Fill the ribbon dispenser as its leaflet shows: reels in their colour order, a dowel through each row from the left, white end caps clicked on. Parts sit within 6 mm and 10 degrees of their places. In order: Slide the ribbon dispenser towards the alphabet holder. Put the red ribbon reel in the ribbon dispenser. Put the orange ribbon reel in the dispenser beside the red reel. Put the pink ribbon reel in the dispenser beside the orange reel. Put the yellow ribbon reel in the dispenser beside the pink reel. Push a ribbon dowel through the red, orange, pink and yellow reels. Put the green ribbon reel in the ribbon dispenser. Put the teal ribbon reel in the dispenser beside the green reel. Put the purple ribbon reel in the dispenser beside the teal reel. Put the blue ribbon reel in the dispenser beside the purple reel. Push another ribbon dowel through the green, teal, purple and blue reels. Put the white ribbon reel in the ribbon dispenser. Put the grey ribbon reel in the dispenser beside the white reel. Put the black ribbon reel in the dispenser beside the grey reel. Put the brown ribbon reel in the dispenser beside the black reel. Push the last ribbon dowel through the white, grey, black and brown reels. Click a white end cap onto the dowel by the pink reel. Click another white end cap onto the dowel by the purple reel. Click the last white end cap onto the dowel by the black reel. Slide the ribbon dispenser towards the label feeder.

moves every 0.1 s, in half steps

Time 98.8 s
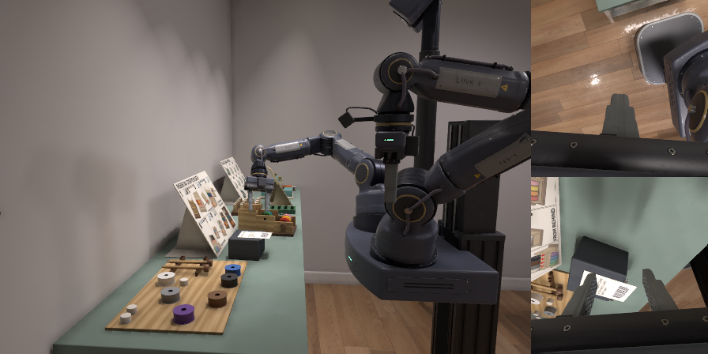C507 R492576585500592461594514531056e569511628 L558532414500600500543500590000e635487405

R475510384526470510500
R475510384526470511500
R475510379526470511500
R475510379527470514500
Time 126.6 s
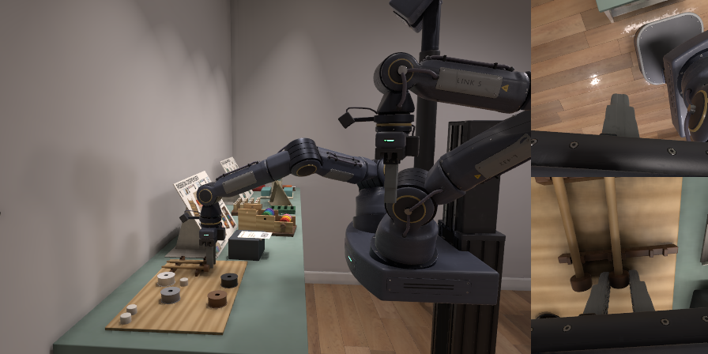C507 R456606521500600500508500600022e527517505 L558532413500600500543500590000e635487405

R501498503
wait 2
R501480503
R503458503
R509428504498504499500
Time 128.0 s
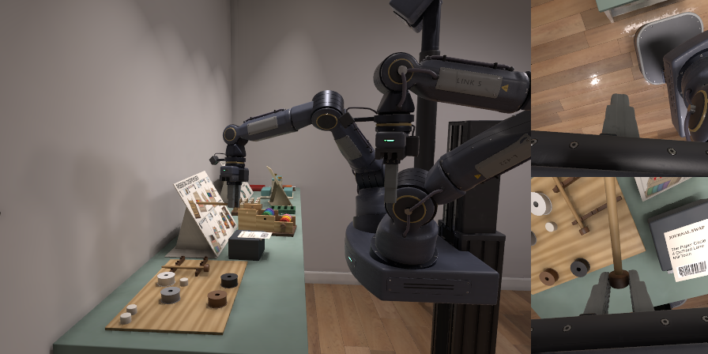C507 R475558533495599484545517588022e546482509 L558532413500600500543500590000e635487405

R564402544485540504500e567436521
R557418549482544507500e563444521
R553436558481550509500e558452521
R542468563482554512500e545466518
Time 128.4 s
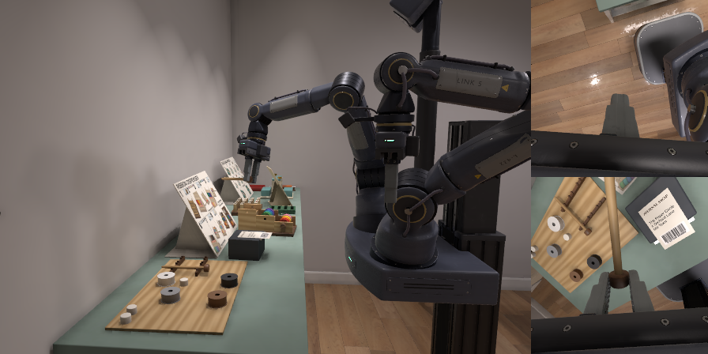C507 R488539543482595474570530564022e561469514 L558532413500600500543500590000e635487405

R529496563484552512500e530482511
R517522565485554515500e514490508
R508542567486554518500e499496508
R500562568489554519500e483502510
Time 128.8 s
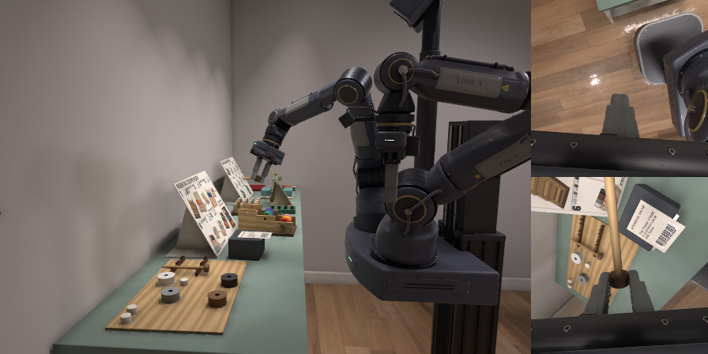C507 R492543556461588475585545528022e564466516 L558532413500600500543500590000e635487405

R494576567491554520500e468508514
R488590567494554519500e451514522
R486598566496552520500e434526525
R484606565496550520500e414546521
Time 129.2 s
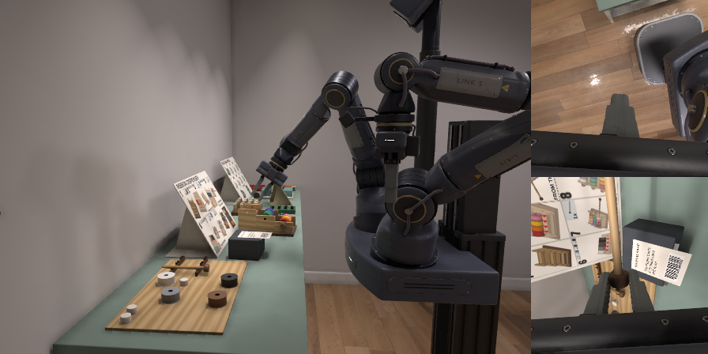C507 R489562571441580489581558491022e554469521 L558532413500600500543500590000e635487405

R481606562499546517500e401568511
R482594551501538513500e409580499
R485576539501530513500
R490556528502522510500
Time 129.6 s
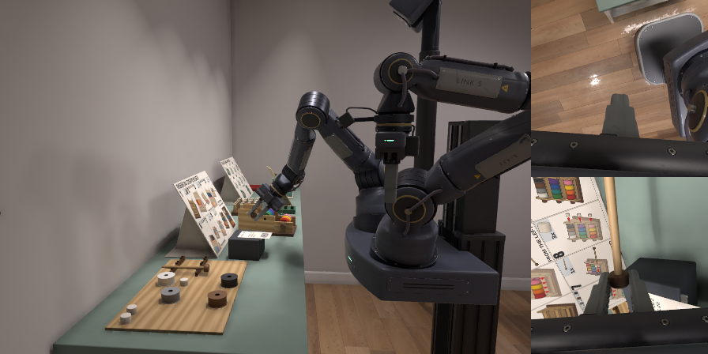C507 R486583582432573508567567468022e535485522 L558532413500600500543500590000e635487405

R494536519501514507500
R496518509
hold
R502500501500500500500
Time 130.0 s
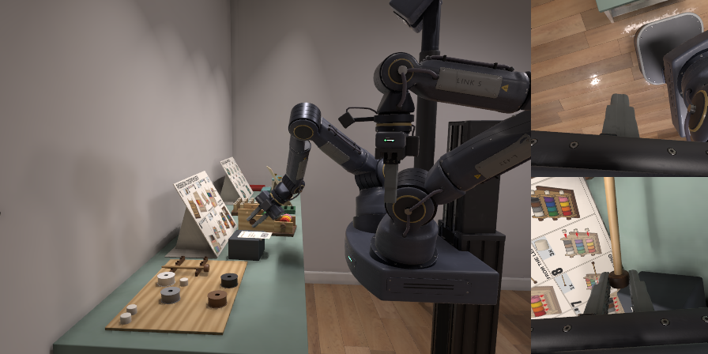C507 R485588585430571513563569464022e530491522 L558532413500600500543500590000e635487405

hold
hold
hold
R500498500
hold
R500500500
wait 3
R503498508
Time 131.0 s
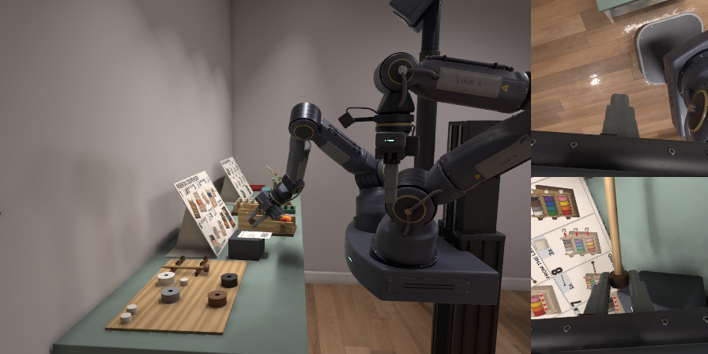C507 R485588584430571513563569464022e530491522 L558532413500600500543500590000e635487405

R504498515
R505500518
R504502515
R508504512
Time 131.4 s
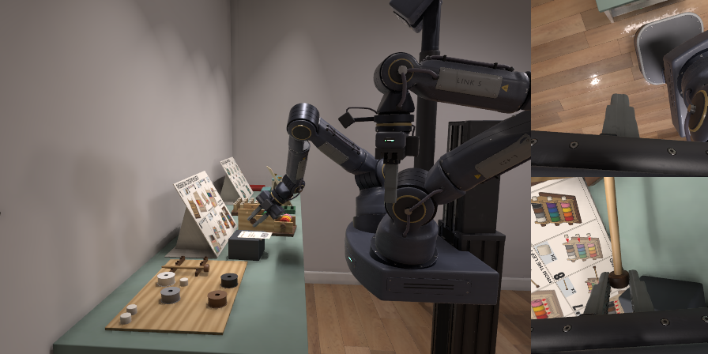C507 R485588587430571513563569464022e529492524 L558532413500600500543500590000e635487405

R510506511
R508504512
R506502511500500500500
R509504510503498499500
